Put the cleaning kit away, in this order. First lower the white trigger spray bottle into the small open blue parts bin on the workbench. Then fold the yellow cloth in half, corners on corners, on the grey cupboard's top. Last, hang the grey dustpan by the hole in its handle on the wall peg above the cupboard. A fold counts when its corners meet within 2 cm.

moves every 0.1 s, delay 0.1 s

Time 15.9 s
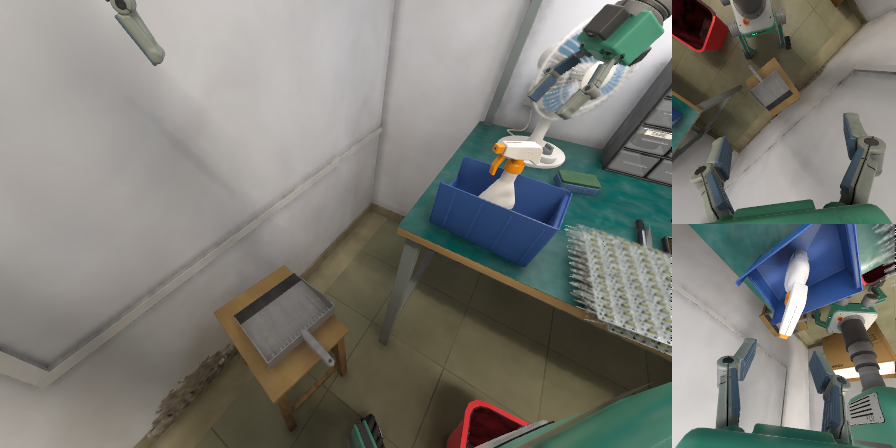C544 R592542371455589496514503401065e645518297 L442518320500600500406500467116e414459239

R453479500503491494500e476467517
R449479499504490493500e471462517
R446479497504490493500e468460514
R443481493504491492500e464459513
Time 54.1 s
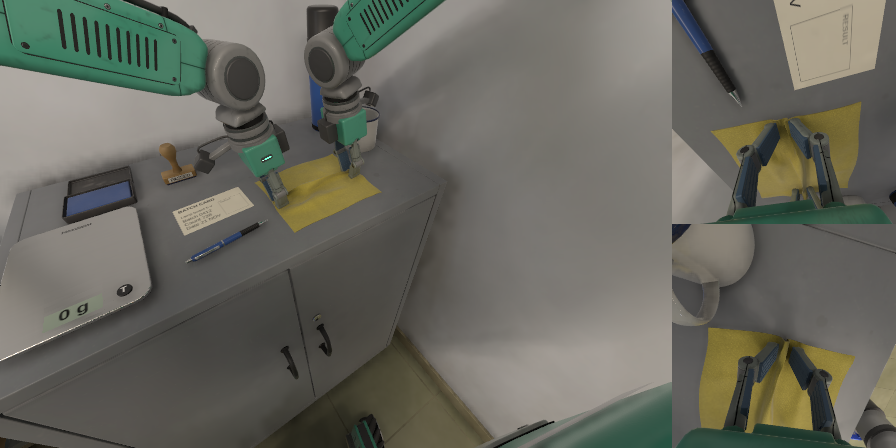C544 R509579373514599510557500418017e553481315 L475579348514598510443500582015e419495279

R501501499500500499504
hold
R500502499 L499502498
hold
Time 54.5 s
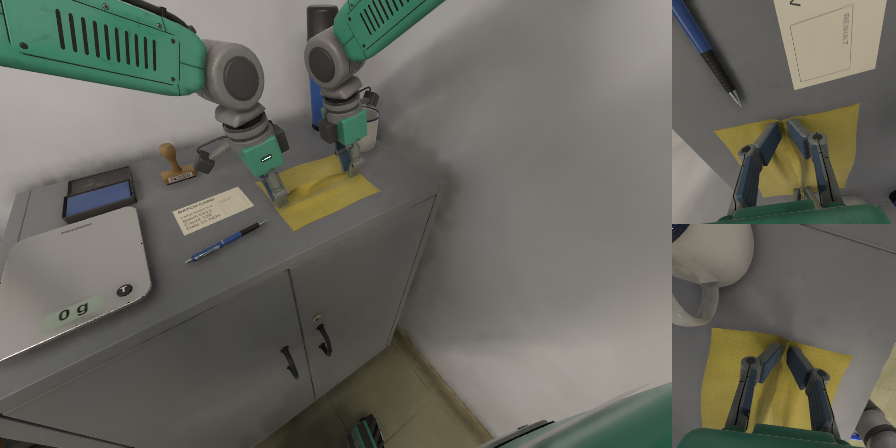C544 R509579373514598510557500418011e553481315 L475579348514598510443500582011e419495279

hold
R500501499
hold
R500502499
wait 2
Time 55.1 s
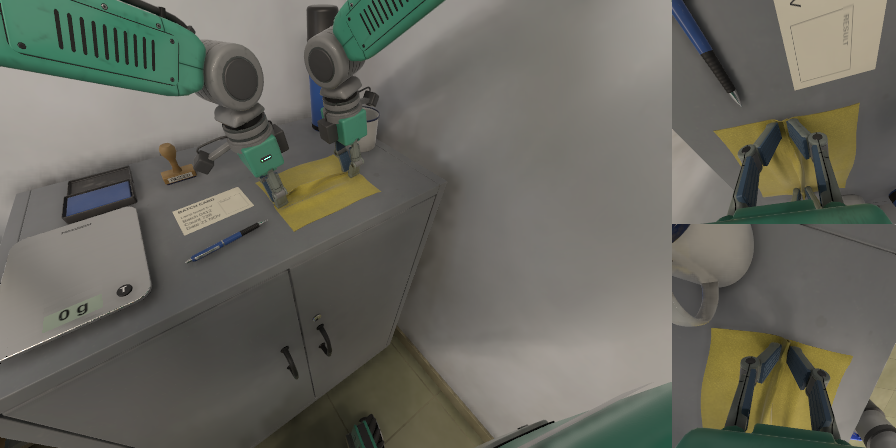C544 R509579373514598510557500418011e552481315 L475579348515598510443500582011e419495279

hold
R500501499
hold
R500502499
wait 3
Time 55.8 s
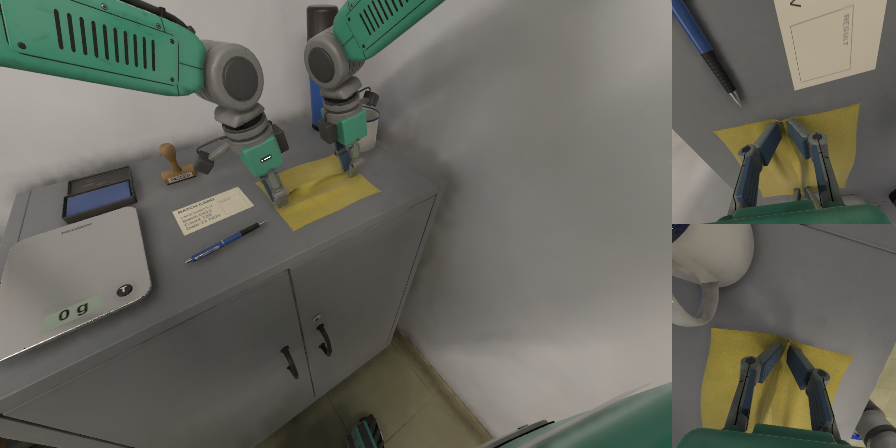C544 R509579373514598510557500418011e552481315 L475579348515598510443500582011e419495279

R500501499
hold
R500502499
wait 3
R500501499
hold
R500502499
hold
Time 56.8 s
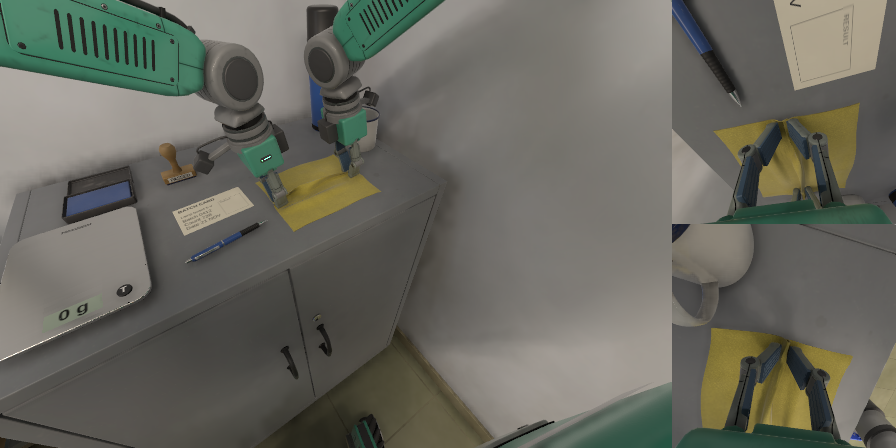C544 R509579373514598510557500418011e552481315 L475579348515598510443500582011e419495279

hold
R500501499
hold
R500502499
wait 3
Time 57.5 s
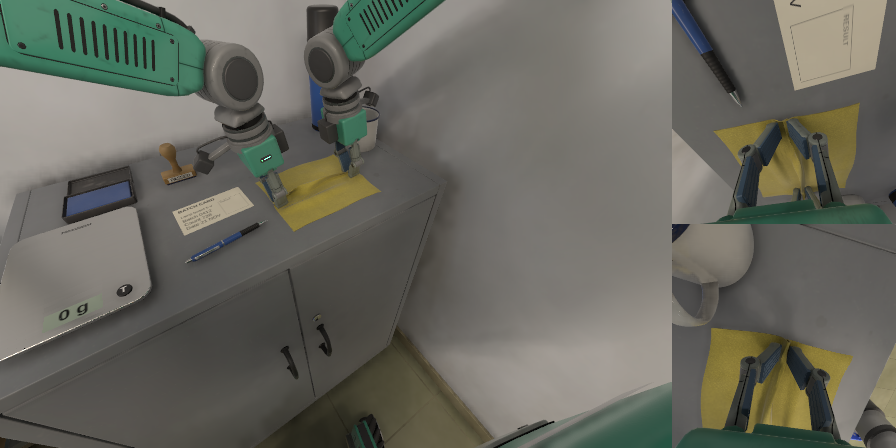C544 R509579373514598510557500418011e552481315 L475579348515598510443500582011e419495279

R500501499
hold
R500502499
hold
hold
R500501499
hold
R500502499
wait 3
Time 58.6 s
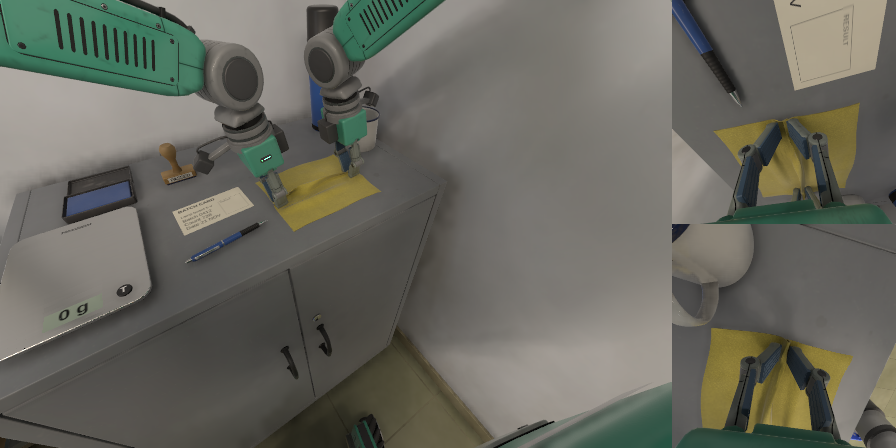C544 R509579373514598510557500418011e552481315 L475579348515598510443500582011e419495279

R500501499
hold
R500502499500500500495 L500503499500500500495
R500502499500500500495 L500502499500500500495
R500502499500500500495 L499502498500501500495
hold
R500501499
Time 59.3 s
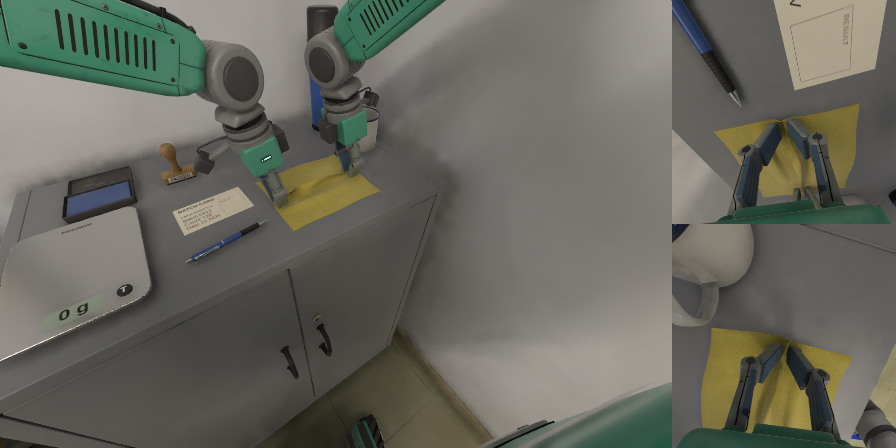C544 R509579373514599510557500418004e553481315 L475579348515598510443500582011e419495278

hold
hold
R500502499
hold
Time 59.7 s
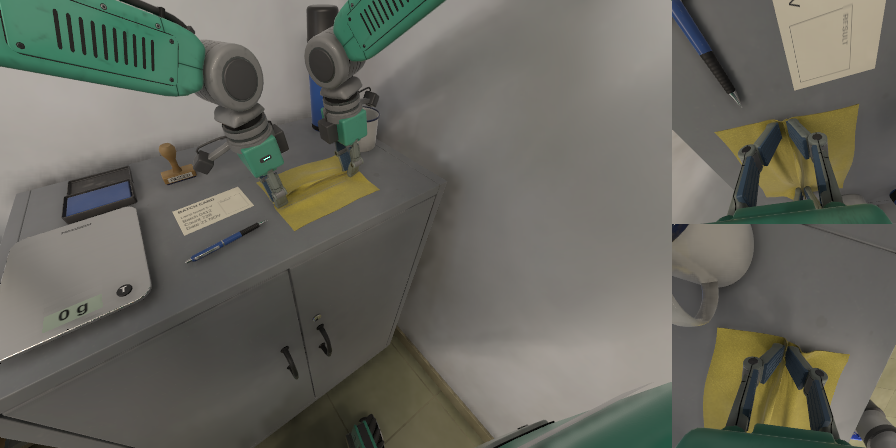C544 R509579373514599510557500418004e553481315 L475579348515598510444500583004e419495278

hold
hold
R500501499
hold
R500502499
hold
hold
hold
R500501499
hold
hold
R500502499
hold
hold
hold
R500501499
hold
R500502499
hold
hold
hold
R500501499
hold
hold
R500502499
hold
hold
hold
R500501499 L500502499
hold
R500502499
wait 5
R500501499
hold
R500502499
hold
L499501499
hold
L500502499
hold
R500501499
hold
R500502499
hold
L499501499
hold
hold
R500493499 L500493499
R499484500 L499483499
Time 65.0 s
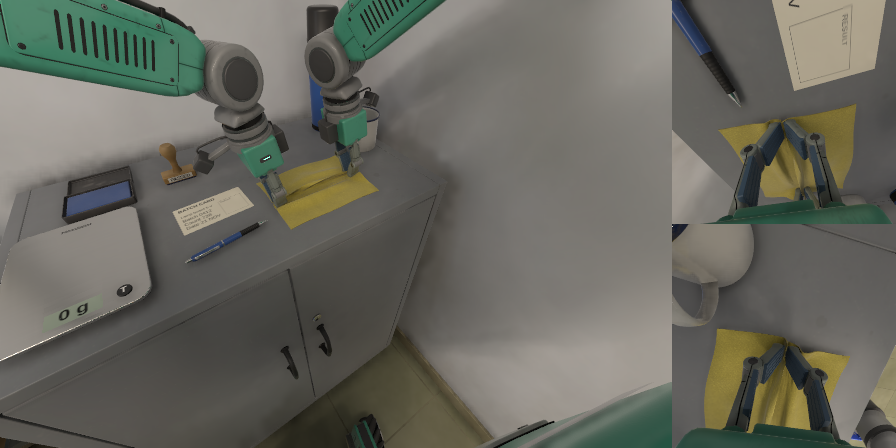C544 R509579373514599510557500418004e553481315 L475579348515598510444500583004e419495278

R499474500501501500500 L499473500500499500500
R498469499 L499469500
R496467502 L498468502
R495469505 L495470505500500501500
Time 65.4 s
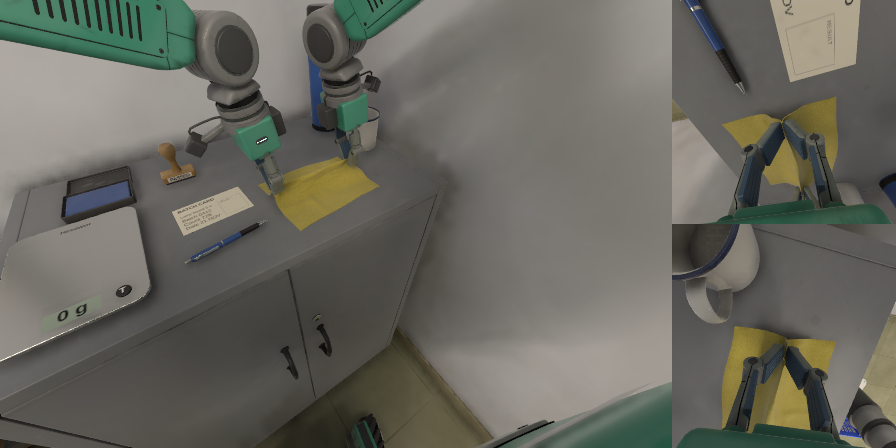C544 R509569373514598510556500417004e554477312 L474569348514598510443500582003e419491276

R493471508501500501500 L493471508501500501500
R492473509502500501500 L492473510502500501500
R492477508502500501500 L492477509502500501500
R494483507 L494483507
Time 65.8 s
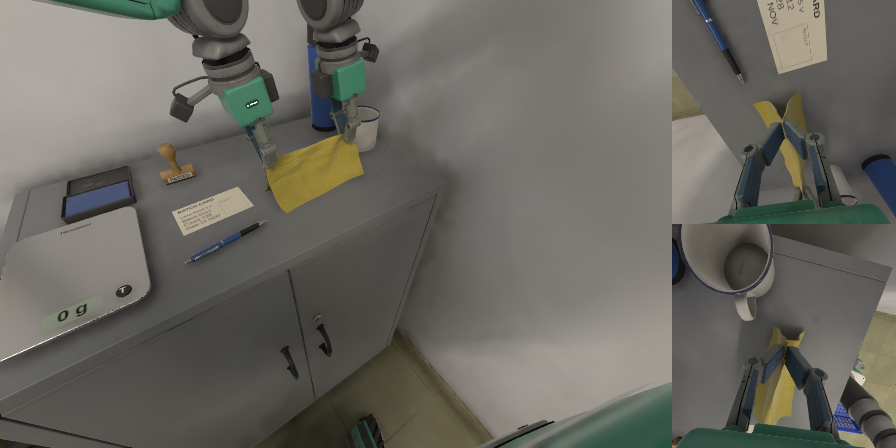C544 R506558376513598512556502417004e553476311 L472558352513598512443498582003e421488274

R496491504 L496491503
L499496500
hold
R500498498
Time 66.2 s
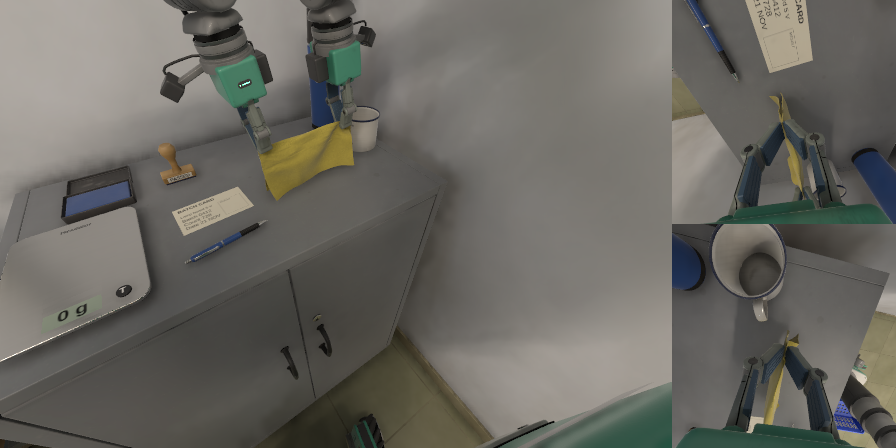C544 R505555378513598512556503417004e553476311 L471555354513598512443497582003e421488274

hold
hold
hold
hold
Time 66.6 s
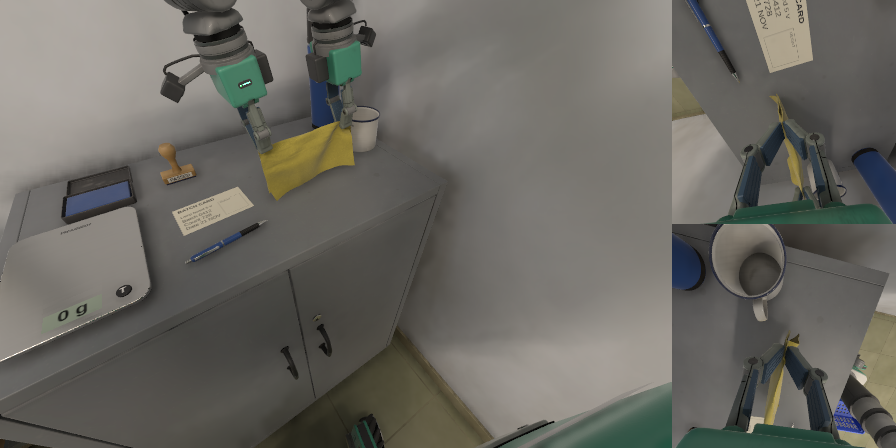C544 R505555378513598512556503417004e553476311 L471555354513598512443497582003e421488274

hold
hold
hold
hold
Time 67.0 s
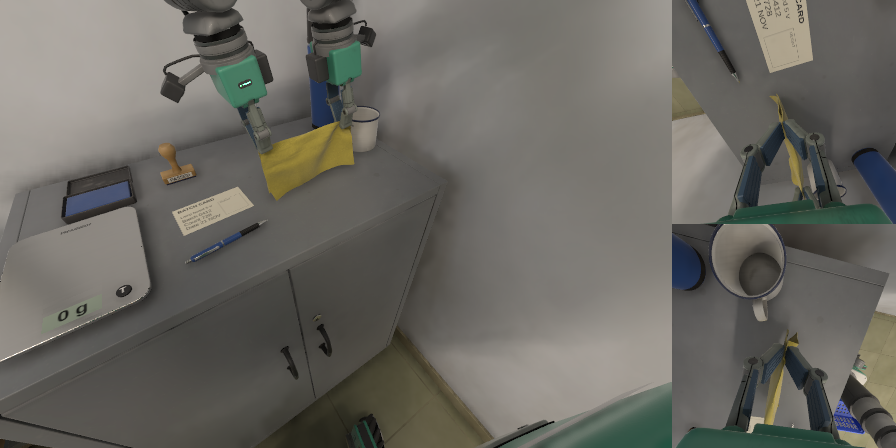C544 R505555378513598512556503417004e553476311 L471555354513598512443497582003e421488274

hold
hold
hold
hold
R503506493502499501500 L502506494502499501500e498502501
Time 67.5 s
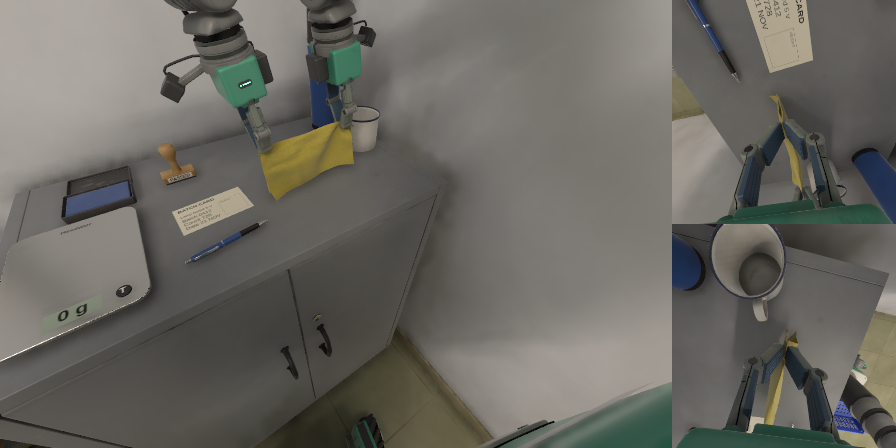C544 R505555378513598512556503417004e553476311 L471555354513598512443497582003e421488274

R506513488503498502500 L505513488503499502500
R510514482504498502500 L510515482504499502500
R513510479504499502500 L512511480504499502500
R514509477504499503500 L513510478504499503500
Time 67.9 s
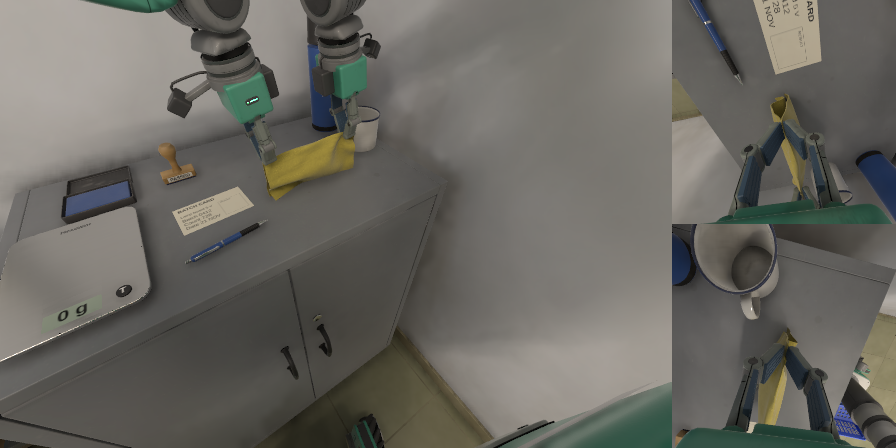C544 R508560373510598516558508419004e558471307 L474560349510598516442493581003e421485272

R513509478504499503500 L514510477504499503500
R513511479504499502500 L514512478504500503500
R512514480503499502500 L512514480504500502500
R511516481503500502500 L511516482503499502500
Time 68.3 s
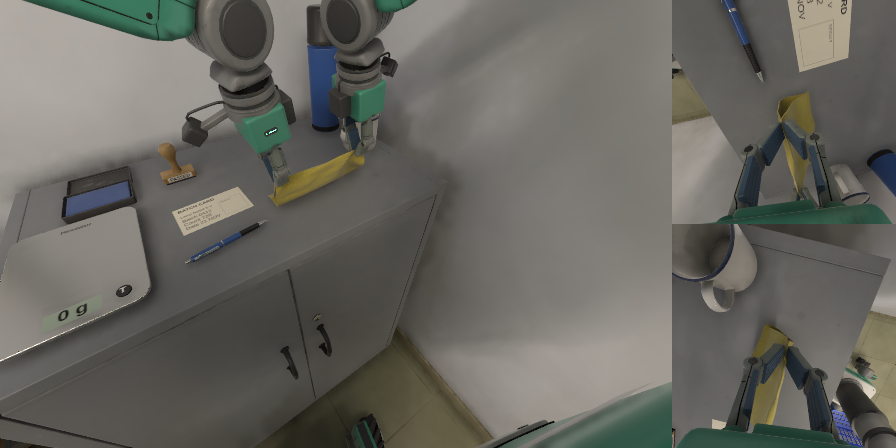C544 R514565365506597522559514420004e562466301 L479565341506597522442486580003e426479268

R511517482503500503500 L510517482503499502500e514496498
R510516484503499502500 L510518483503499502500e515498499
R509516486502499502500 L508516485503499502500
R506514489502500501500 L507515489
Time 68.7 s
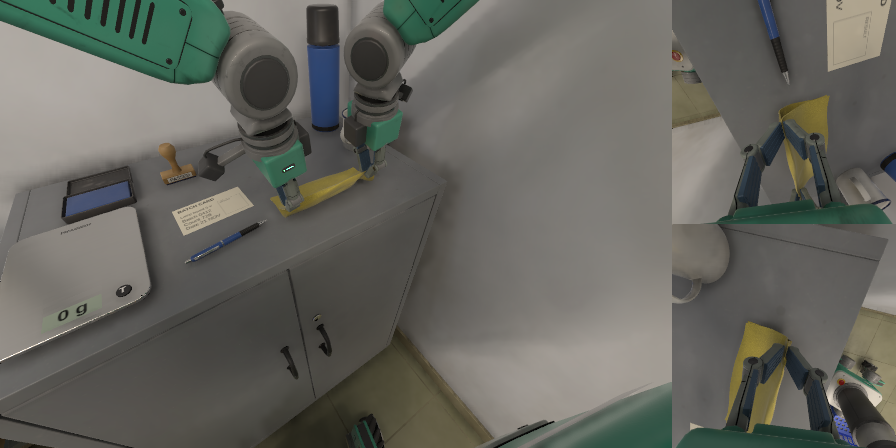C544 R518573359503596526559520422004e561464298 L484573334503596526441480578003e433477267

R504511492 L504512492
R501506495 L501506495
hold
L500498499
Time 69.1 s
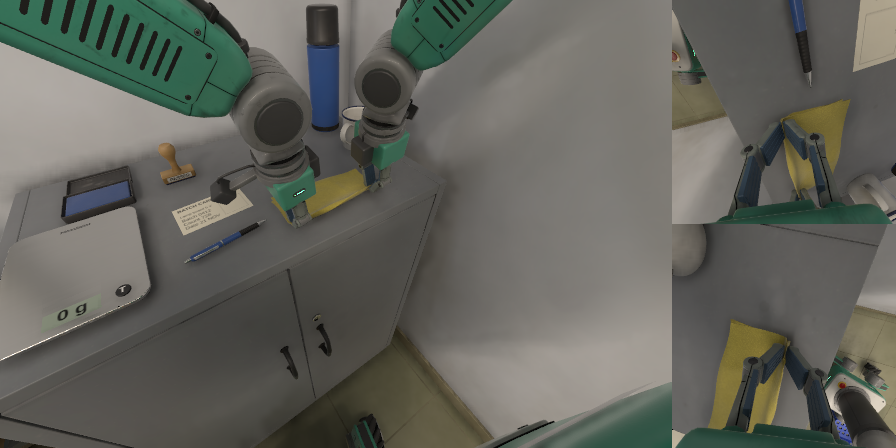C544 R520577356502596527558521422004e559464297 L485577332502596527441479578003e435477267

hold
hold
hold
hold
R499499499
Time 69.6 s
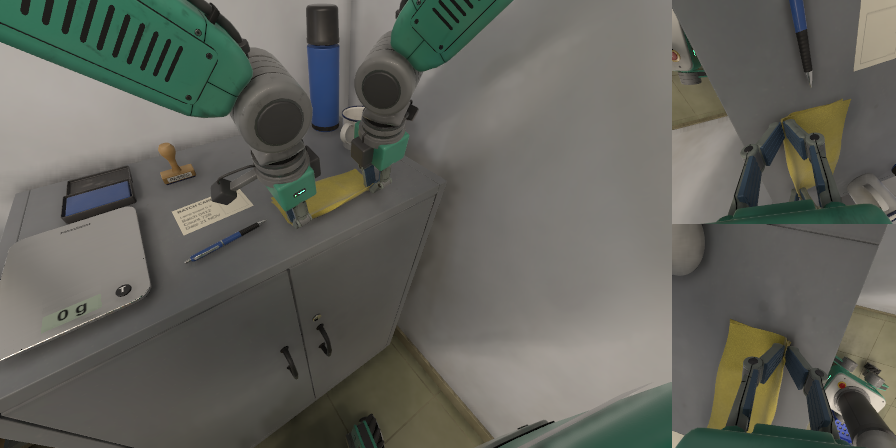C544 R520577356502596527558521422004e559464298 L485577332502596527441479578003e435477267

hold
hold
hold
R501498497500500500518 L501499496501500500519
R502498495 L502499494
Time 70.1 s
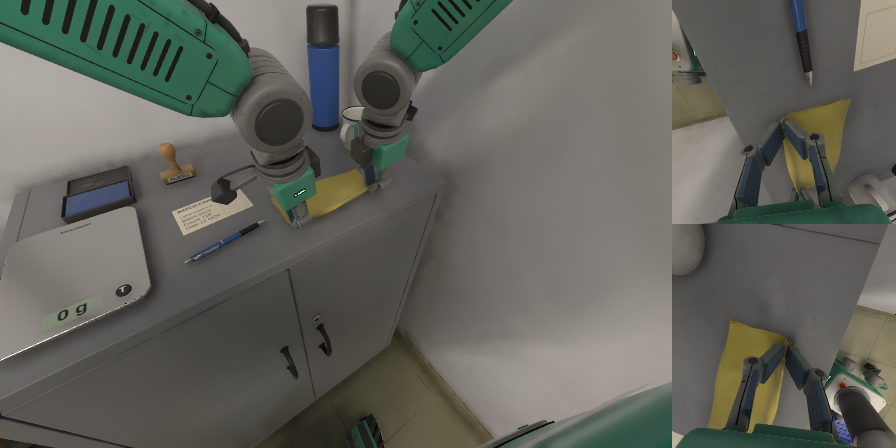C544 R520577356502596527558521422004e559464298 L485577332502596527441479578003e435477266

R503498493 L503498493
R503498492 L503498494
L502499495
R501498497 L501498496
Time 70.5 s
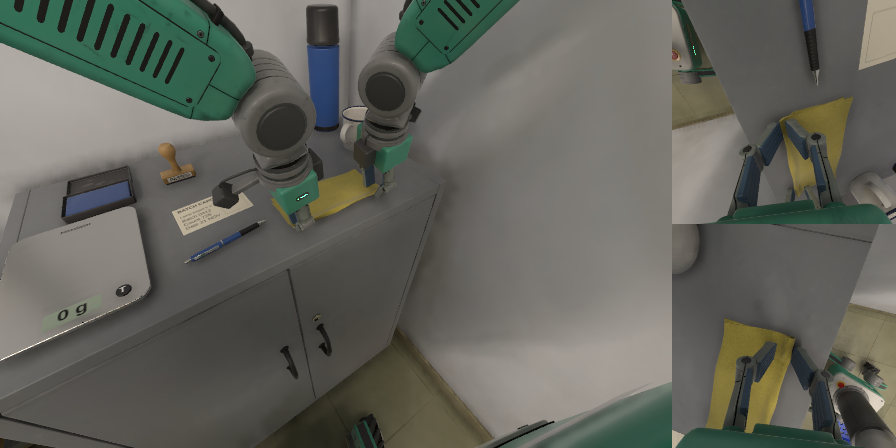C544 R521577354502596527558521422022e560463296 L487577330502596528441479578022e437476265

R504495493 L504495492
R508490487 L508490487
R509484484 L510483484
R508479485 L508477486
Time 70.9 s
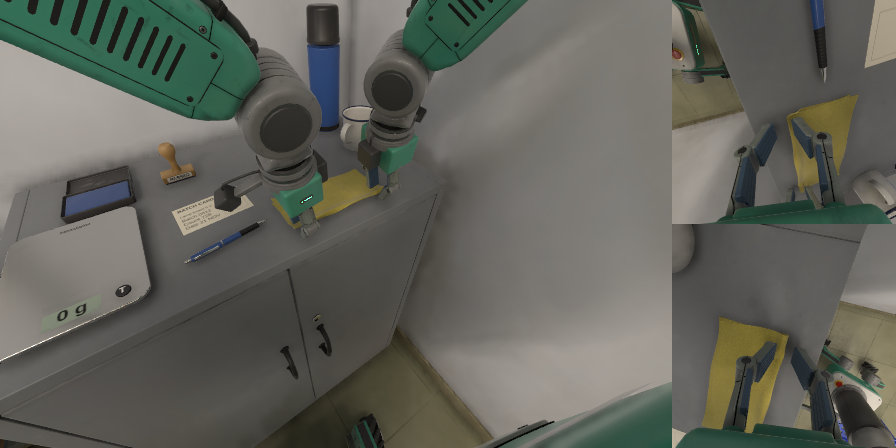C544 R523575351502596527558521422022e563460292 L489575326502596528441479578023e438473262

R506472488 L503469489499500500500
R503465490 L497464490e483491490
R499459486498500498500 L482462491497497500500
R494457481495501497500 L466467491495495500500
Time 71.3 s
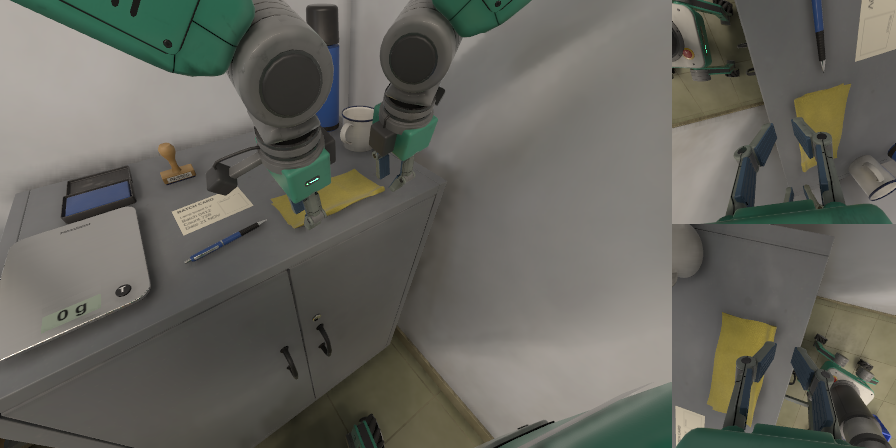C544 R526565347502596527558521422022e569457286 L490564323502596527441479578023e435469258

R489456475493502495500 L454471492493494499500
R487457473492502494500 L449475492492494499500
R486459472492502494500 L448476492492494500500
R488463475492502495500e501498495 L448476492492494500500e463502488
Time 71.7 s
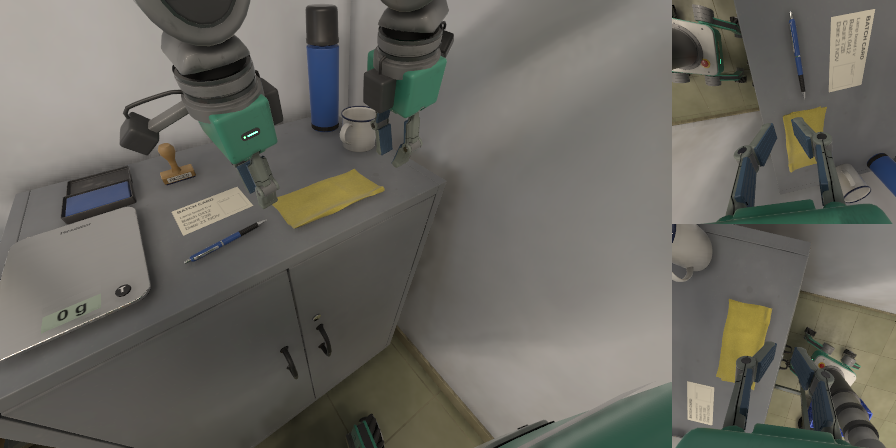C544 R522546337509598518558510419022e574453278 L472552320501598517434487574023e416466251

R491472480494502496500e504501503 L450475492493494500500e464503488
R494481487495501497500e507504509 L450476493493493500500
R497490493e504504509 L453477493493494500500
L458479493493495500500
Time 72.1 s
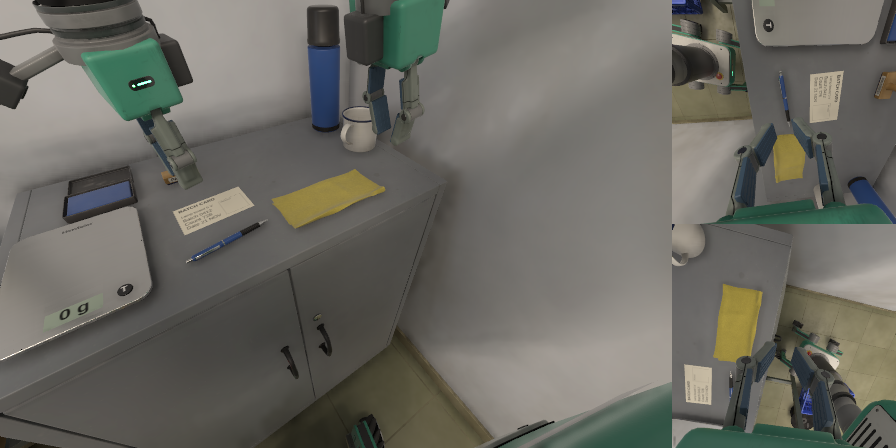C544 R519536330514598510556500417022e577454279 L451542317500600507428495569023e402467245

L467483495495496501500
L478488496496497501500
L489493498498498501500
hold
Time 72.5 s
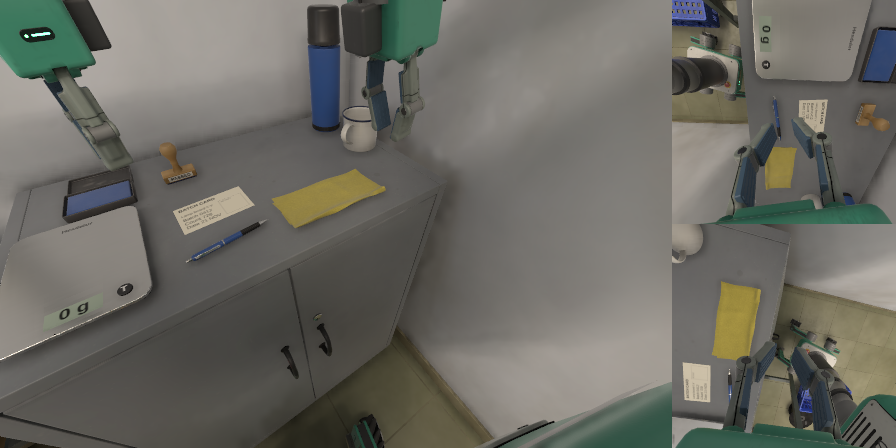C544 R519536330514598510556500417022e577454279 L440537315500600501425499566023e398467242

hold
hold
hold
hold
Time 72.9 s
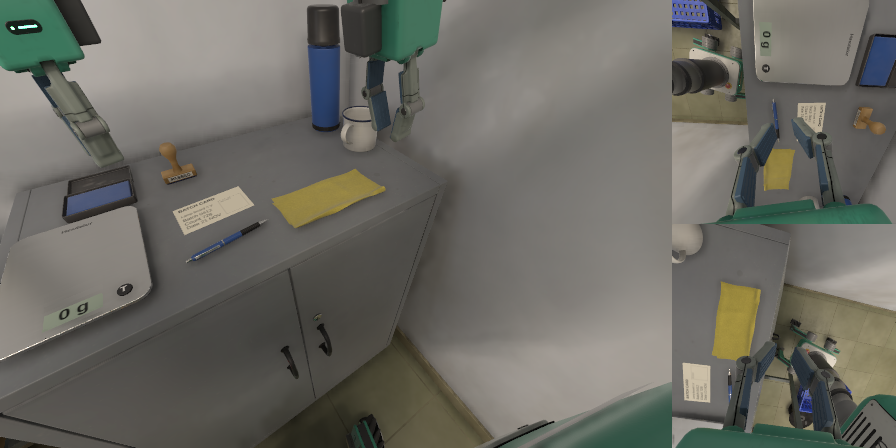C544 R519536330514598510556500417022e577454279 L439536315500600500424499565023e398467242

R501499499 L502499499
hold
hold
hold
L500499499
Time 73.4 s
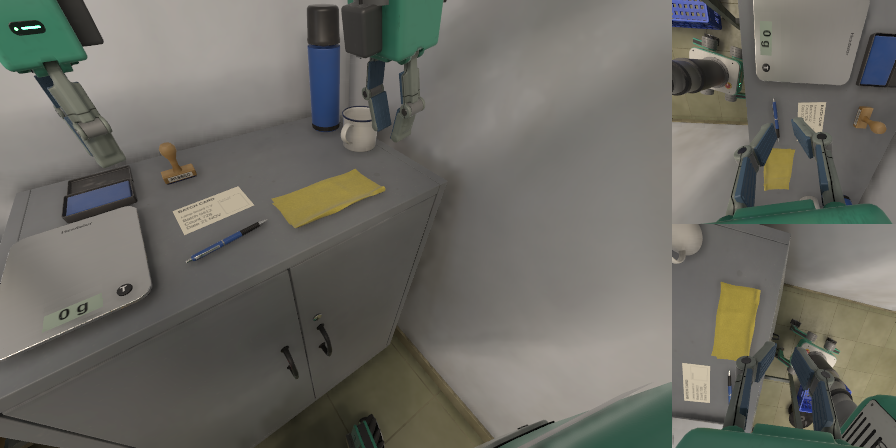C544 R519536330514598510556500417022e577454279 L439536315500600500424499565023e398467242

hold
B496499502
B488498505
B479496509
B470495513
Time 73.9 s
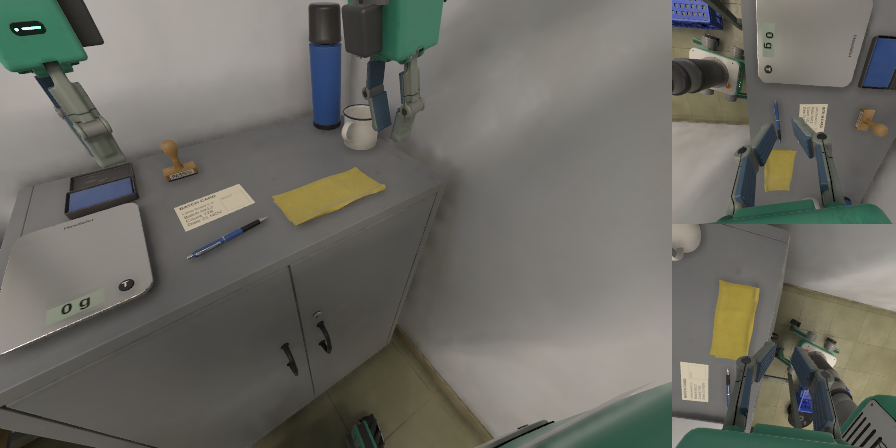C544 R519536330515598510556500417022e578454278 L439536315500600500424500565023e399467241

B462493516
B454491519
B448490523
B442489526
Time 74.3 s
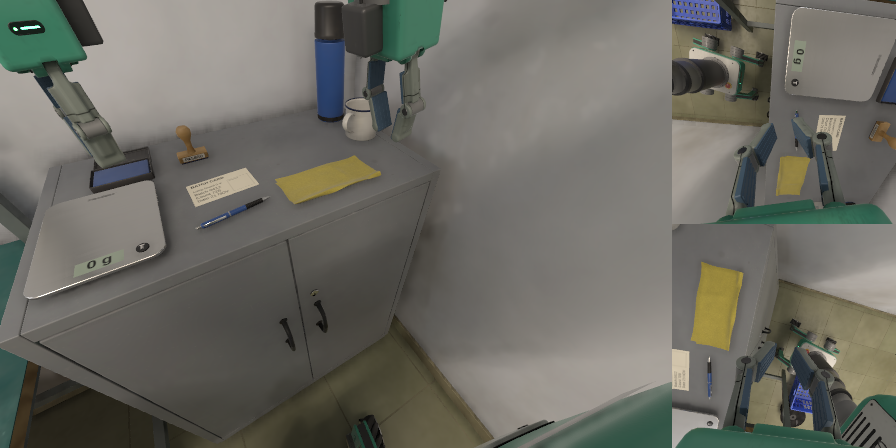C544 R519536330515598510556500417022e578454279 L439536315500600500424500565023e399467241

L502498499 B436488528
B432486529
B429485531
R503499499 B427485532
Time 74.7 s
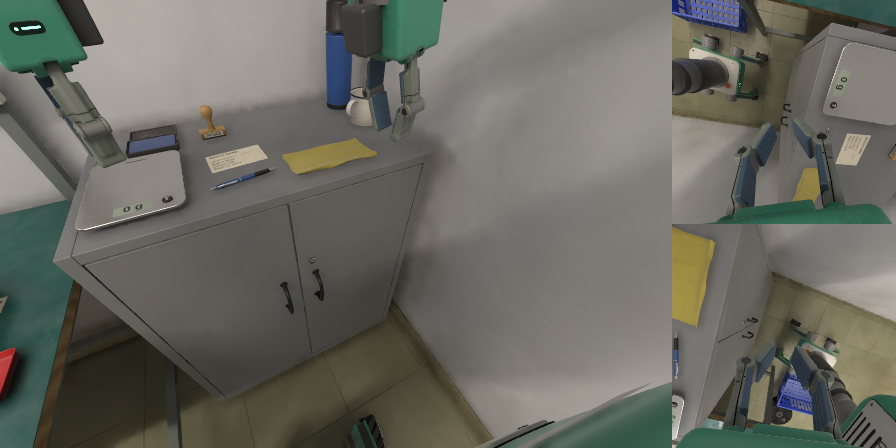C544 R519536330515598510556500417022e578454279 L439536315500600500424500565023e399467242

B426485532
B427486532
B428486531
B430486531
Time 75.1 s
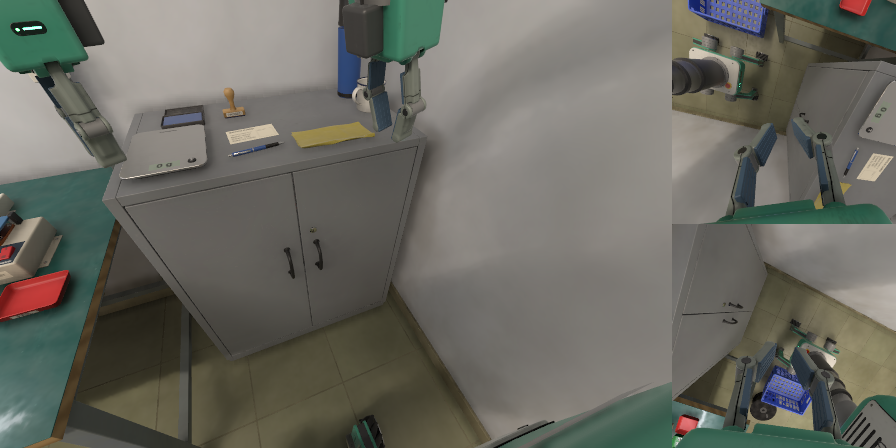C544 R519536330515598510556500417022e577454279 L439536315500600501424499565023e399467242

B433487529
B438488527
B443489524
B450490522
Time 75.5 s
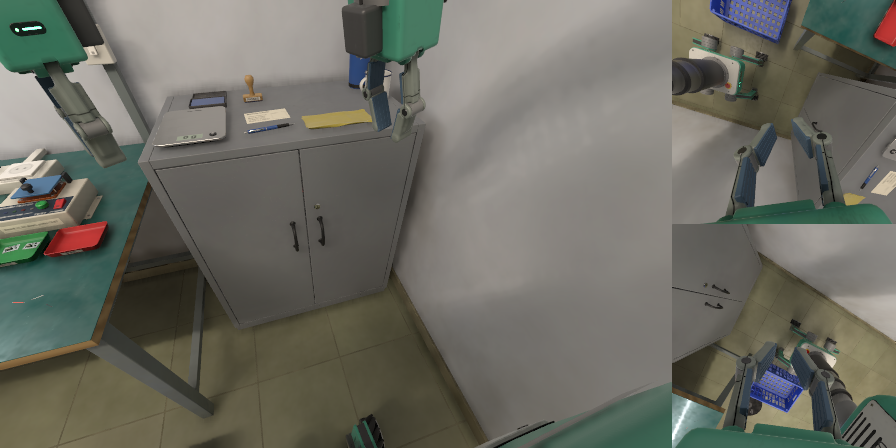C544 R519536330515598510556500417022e577454280 L439536315500600501424499565023e398467243

B456492519
B464493516
B473495512
B482496508
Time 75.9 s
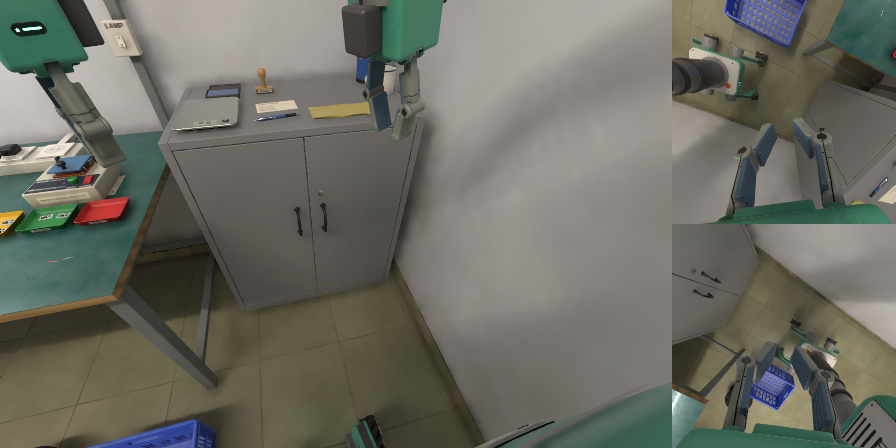C544 R519536330514598510556500417022e577454280 L439536316500600501424499565023e398467243

B490498504
B494500501
B492502500
B484503499
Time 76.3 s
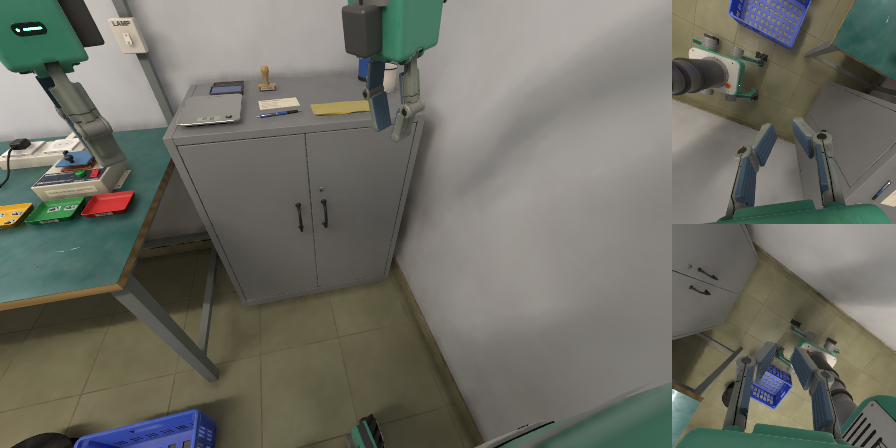C544 R519536330514598510556500417022e577454278 L439536315500600500424500565023e398467241

B474503498
B465504497
B457505496
B449507496
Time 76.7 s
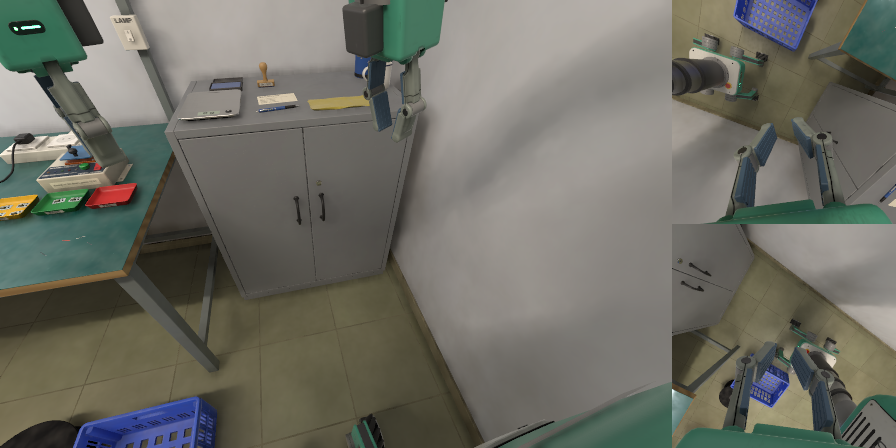C544 R519536330514598510556500417022e577454278 L439536315500600500424499565023e398467241

B443508496
B437509495
B433509494
B429509494
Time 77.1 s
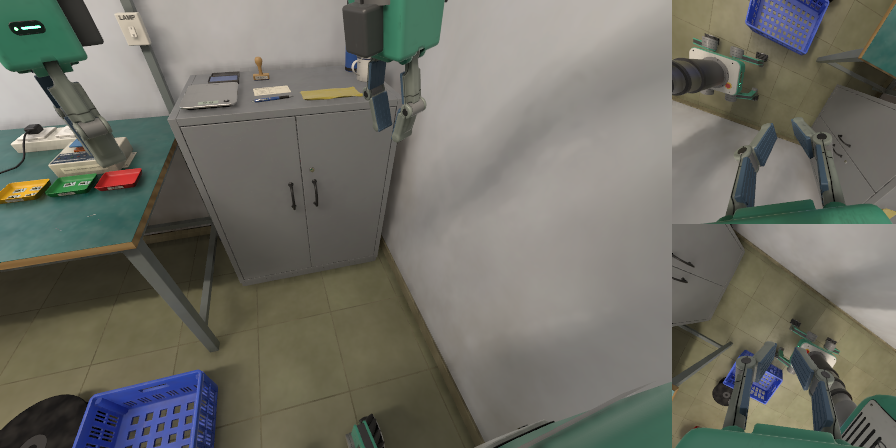C544 R519536330514598510556500417022e577454278 L439536315500600500424500565023e398467241

B427509495
B426510495
B425510494
B426510494
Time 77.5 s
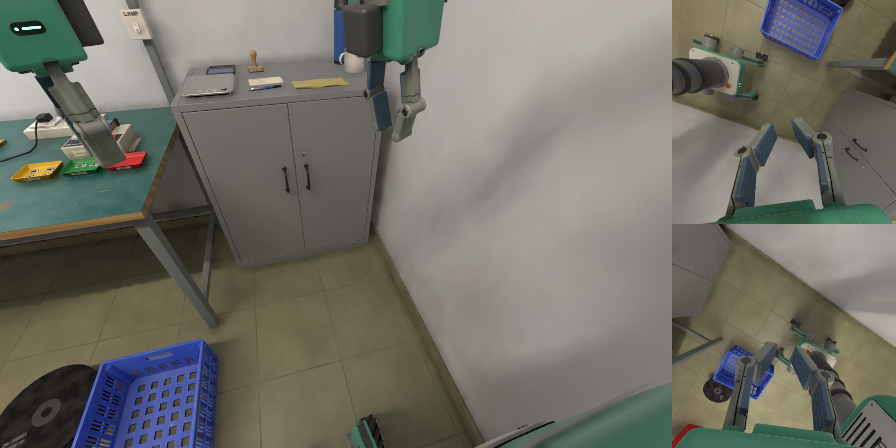C544 R519536330514598510556500417022e577454279 L439536315500600500424499565023e398467242

B429510494
B433509495
B436509495
B441508495
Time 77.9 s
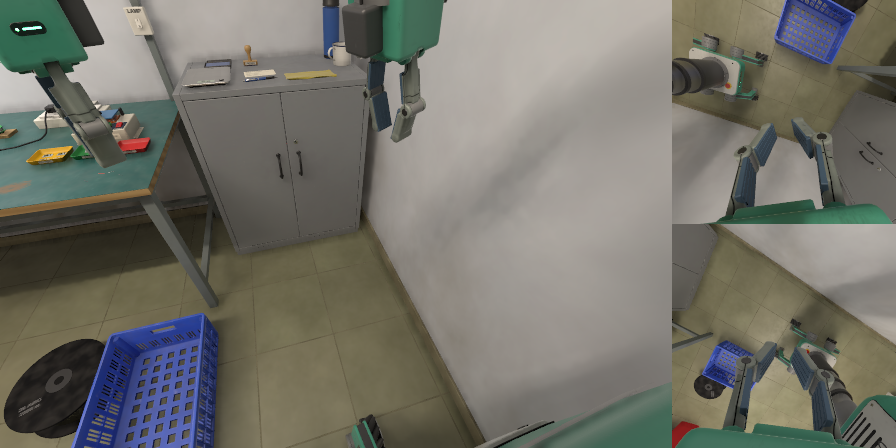C544 R519536330514598510556500417022e577454279 L439536315500600501424499565023e398467242

B447507496
B455506496
B463505497
B471504498
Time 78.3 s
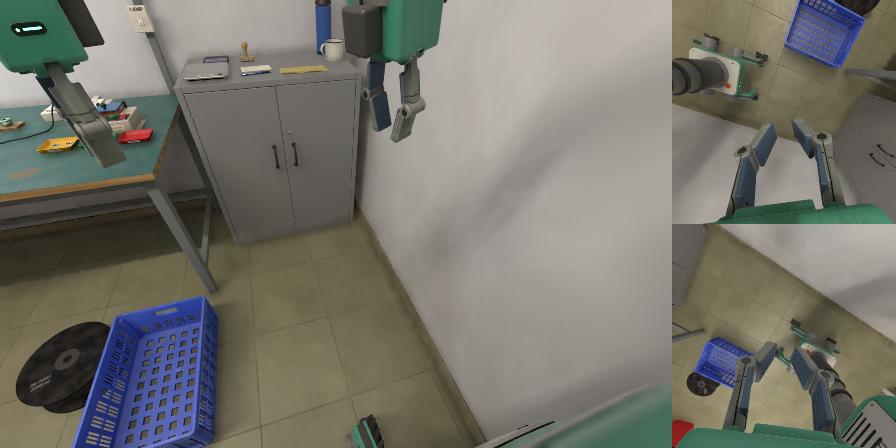C544 R519536330514598510556500417022e577454280 L439536316500600501424499565023e398467243

B479502499
B488501499
B496501499
B500504500
